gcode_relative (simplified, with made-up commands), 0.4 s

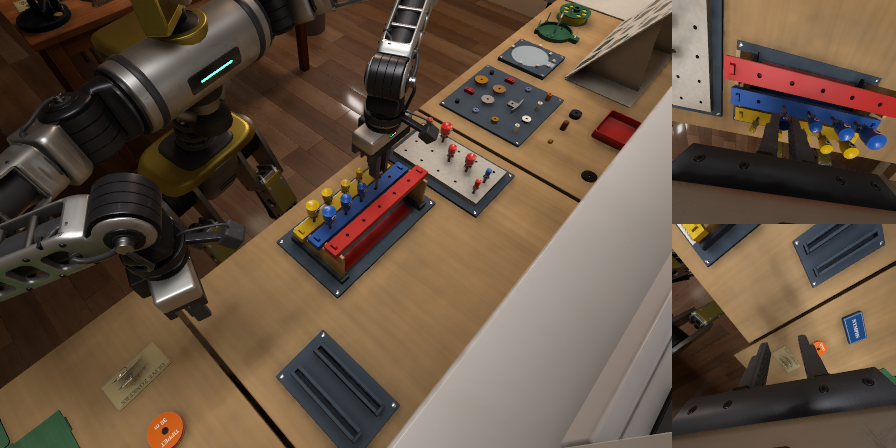R 340 -300 1023, 0 0 -100, 90 -44 0, 40. L 389 109 953, 0 0 -100, -14 -99 0, 14. Base. Camera 635 -351 1527, -34 44 -83, 81 59 -2

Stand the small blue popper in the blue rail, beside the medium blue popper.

T2 G91 G1 X0.1 Y0.3 Z-2.0 A-0.6 B0.3 C0.0 S8.0
